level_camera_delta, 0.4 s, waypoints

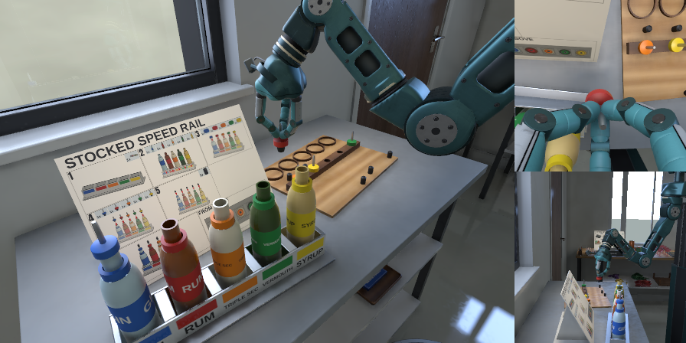R 36 253 577, -1 98 17, 98 -2 20, 1, tips 0 -9 151, 9 5 152, -7 4 151. Base. Camera 503, -3 52 85, 100 6 0

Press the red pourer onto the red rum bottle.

R442476419498496500517t500520487i473484479m524487482 B500500500
